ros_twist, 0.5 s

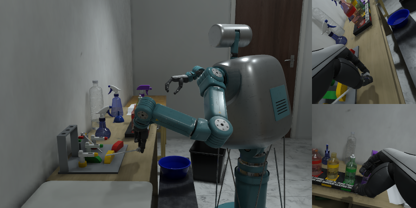R 515 42 950, -4 64 -77, 82 47 34, 32, tips 15 24 124, 21 70 125, 4 71 125. L 228 568 805, 1 0 -100, -92 40 -1, 0, tips 15 -35 124, 16 -55 126, 7 -45 63. Base. Camera -570 1292 1225, 68 -70 -21, -72 -70 -2

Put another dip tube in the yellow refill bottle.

right_twist: {linear: {x: 0.000, y: 0.000, z: 0.000}, angular: {x: 0.00, y: 0.00, z: 0.00}}
right_gripper: {position: 0.032}
right_thumb: {thumb_x: 0.000, thumb_y: 0.000, thumb_z: 0.000}
right_index: {index_x: 0.000, index_y: 0.000, index_z: 0.000}
right_middle: {middle_x: 0.000, middle_y: 0.000, middle_z: 0.000}
left_twist: {linear: {x: 0.166, y: -0.106, z: 0.136}, angular: {x: -0.75, y: -0.16, z: 0.38}}
left_gripper: {position: 0.000}
left_thumb: {thumb_x: 0.000, thumb_y: 0.000, thumb_z: 0.000}
left_index: {index_x: 0.000, index_y: 0.000, index_z: 0.000}
left_middle: {middle_x: 0.000, middle_y: 0.000, middle_z: 0.000}
cmd_vel: {linear: {x: 0.000, y: 0.000}, angular: {z: 0.000}}
